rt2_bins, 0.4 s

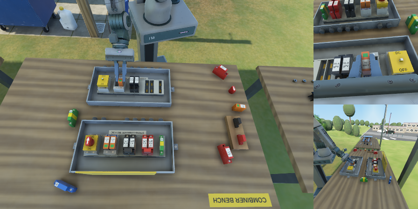R 453 -294 75, 75 -24 -62, -31 -95 0, 17. Base. Camera 862 -293 606, -42 18 -89, 31 95 5

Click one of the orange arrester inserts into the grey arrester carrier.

0 128 128 120 128 128 128 255 128 128 128
